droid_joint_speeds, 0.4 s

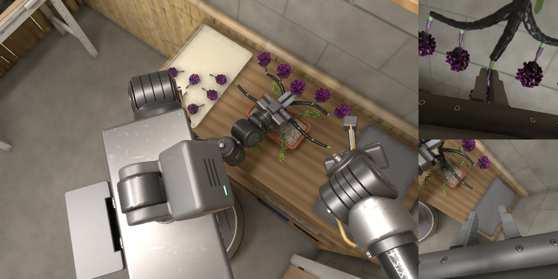R joints 133 10 -102 120 -60 1 114, 479 7 1293, 47 28 -84, 88 -6 48, 36. L joints -6 4 -35 129 63 -15 -28, 483 268 1081, 91 40 1, -40 91 0, 7. Torso joints 859. Base. Camera 136 -67 1983, 4 28 -96, 96 -27 -4

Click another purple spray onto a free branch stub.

[0.00, -0.01, 0.00, -0.01, 0.00, 0.00, -0.01, 0.67, -0.02, 0.03, 0.00, -0.07, -0.02, 0.04, 0.11, 1.00, 0.000, 0.000, 0.000, 0.000]
